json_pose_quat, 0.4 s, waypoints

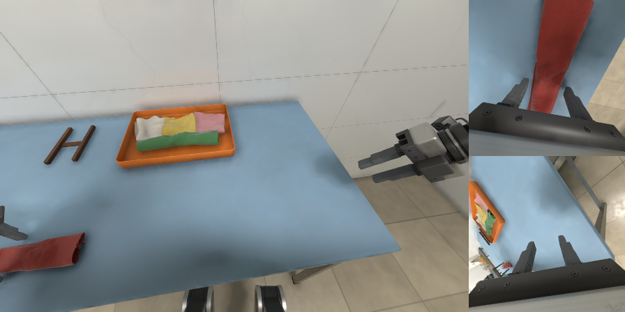R 364 -314 114, 19 54 -82, -28 -77 -57, 46. L 208 475 24, 0 0 -100, -99 -15 0, 70. Base. Head 0 49. Camera 118 0 444, 66 0 -75, 0 -100 0
{"right": {"position": [0.364, -0.314, 0.114], "rotation": [0.294, -0.940, 0.164, -0.052], "gripper": 0.046}, "left": {"position": [0.208, 0.475, 0.024], "rotation": [0.001, 0.759, -0.651, -0.002], "gripper": 0.070}, "base": [0.000, 0.000, 0.000], "head": [0.000, 0.849]}

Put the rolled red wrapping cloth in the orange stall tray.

{"left": {"position": [0.208, 0.475, 0.016], "gripper": 0.067}, "head": [-0.001, 0.850]}
